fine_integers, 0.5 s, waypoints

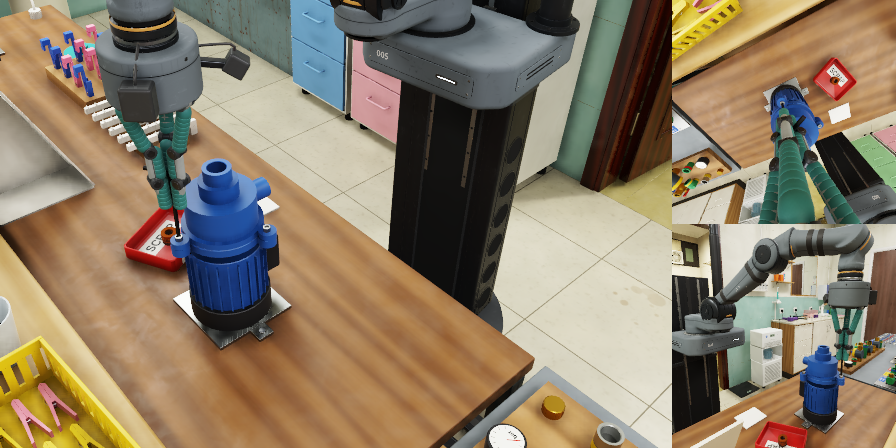R 677 68 224, 0 -1 -100, 19 -98 1, 4. Base. Camera 1048 639 732, -58 -50 -64, -66 75 1
67674,6848,22441,31217,2940,1,381,0,0,0

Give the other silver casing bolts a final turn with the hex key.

67220,10677,23835,29105,11906,40,0,-2,-12,0
